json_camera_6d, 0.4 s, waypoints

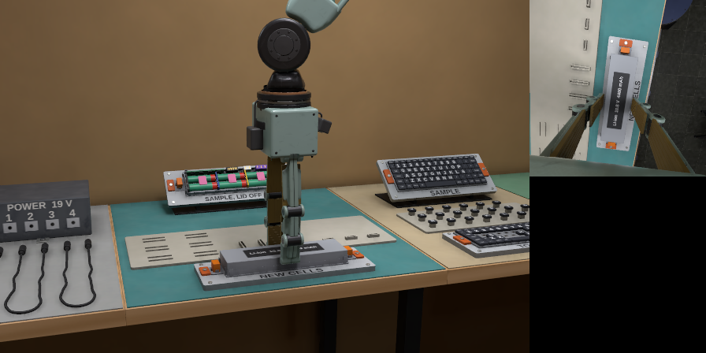R 32 114 1085, 0 97 24, 28 23 -93, 69. Base. Camera 421, 0 -97 -24
{"arm": {"position": [0.032, 0.114, 1.085], "rotation": [0.961, -0.066, 0.270, 0.278, 0.228, -0.933], "gripper": 0.069}, "base": [0.000, 0.000, 0.000]}

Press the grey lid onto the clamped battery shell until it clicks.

{"arm": {"position": [0.032, 0.105, 1.083], "rotation": [0.961, -0.065, 0.270, 0.278, 0.227, -0.934], "gripper": 0.069}, "base": [0.000, 0.000, 0.000]}
